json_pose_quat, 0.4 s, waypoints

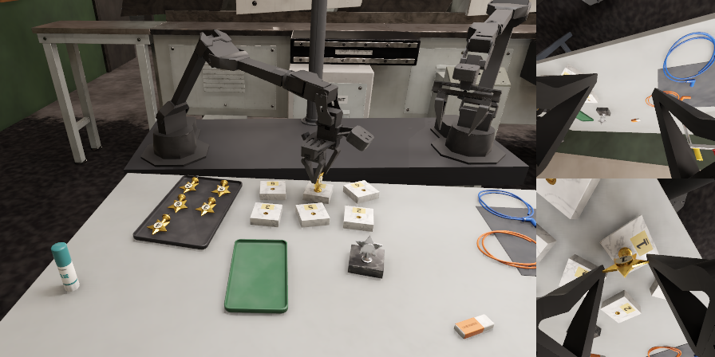R 368 -49 65, 0 -1 -100, -83 56 -1, 50. L 302 288 161, 31 -22 -93, 58 81 0, 66. Camera 1206 -180 526, -87 0 -49, 1 100 0
{"right": {"position": [0.368, -0.049, 0.065], "rotation": [0.003, 0.470, -0.883, 0.006], "gripper": 0.050}, "left": {"position": [0.302, 0.288, 0.161], "rotation": [0.183, 0.299, 0.935, -0.059], "gripper": 0.066}}

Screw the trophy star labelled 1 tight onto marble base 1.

{"right": {"position": [0.369, -0.051, 0.065], "rotation": [-0.002, 0.109, -0.994, 0.007], "gripper": 0.040}, "left": {"position": [0.302, 0.288, 0.160]}}
